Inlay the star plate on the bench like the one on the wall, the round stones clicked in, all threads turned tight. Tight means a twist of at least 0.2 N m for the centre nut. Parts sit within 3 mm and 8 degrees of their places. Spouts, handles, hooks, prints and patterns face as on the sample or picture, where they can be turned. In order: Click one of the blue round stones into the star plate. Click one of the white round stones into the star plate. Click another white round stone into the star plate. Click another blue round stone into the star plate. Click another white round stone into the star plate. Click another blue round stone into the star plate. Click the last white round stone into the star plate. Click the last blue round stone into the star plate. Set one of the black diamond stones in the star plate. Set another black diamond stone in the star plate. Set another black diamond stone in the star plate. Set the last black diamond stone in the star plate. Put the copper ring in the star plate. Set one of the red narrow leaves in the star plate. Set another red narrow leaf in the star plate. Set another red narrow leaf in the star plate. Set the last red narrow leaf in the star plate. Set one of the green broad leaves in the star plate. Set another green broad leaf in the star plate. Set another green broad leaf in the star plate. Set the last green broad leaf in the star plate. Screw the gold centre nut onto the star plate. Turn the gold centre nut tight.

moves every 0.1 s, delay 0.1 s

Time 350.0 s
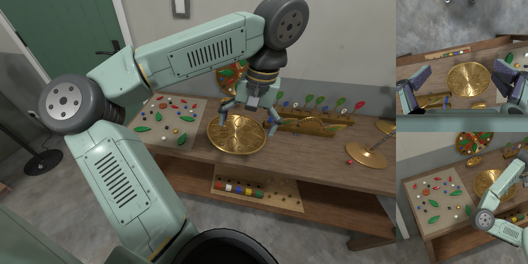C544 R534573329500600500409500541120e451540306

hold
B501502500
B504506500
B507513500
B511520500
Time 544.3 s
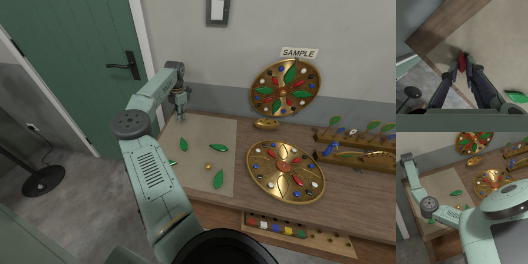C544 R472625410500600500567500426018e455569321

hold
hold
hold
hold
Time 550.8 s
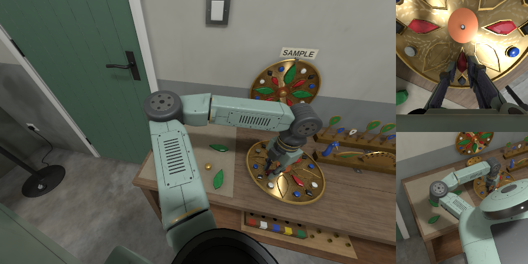C544 R565624326500600500540500408025e475561330

hold
R500499500
R500497500
R500493500
R497491500
R491490501
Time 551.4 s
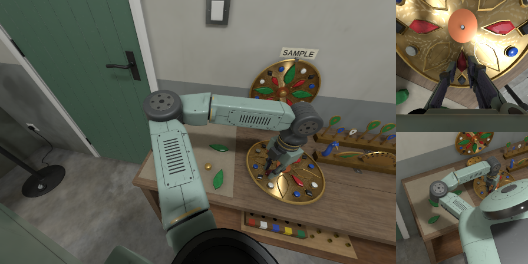C544 R565622326500600500540500408025e475560329

R483491502500501500522
R474493503500503500500
R463496504500504500500
R455498505500505500500
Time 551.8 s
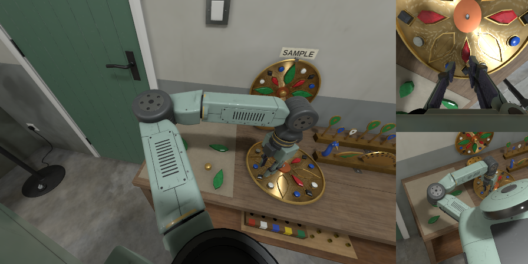C544 R557619327500600500537500407036e464559325

R450499505500505500500
R448500505500505500500
R449500505500505501500
R448500506500506501500
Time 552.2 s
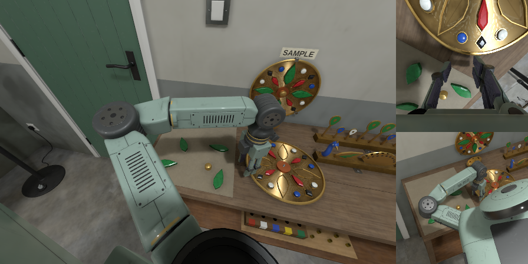C544 R536619329501600500531500405047e444562312

R448500506499506501500
R448500506499505500500
R449500505500505500500e470514461
R448500505500505501500
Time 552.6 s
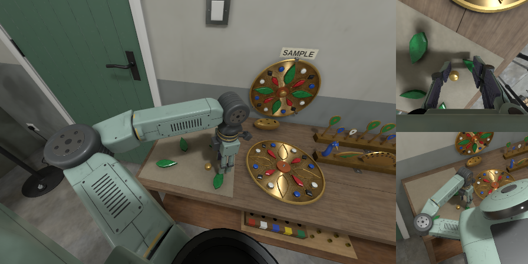C544 R517619331501600500524499403047e432565299

R448500506500505501500
R449500506500505501500
R448500506500506501500
R448501505500506501500e486495461
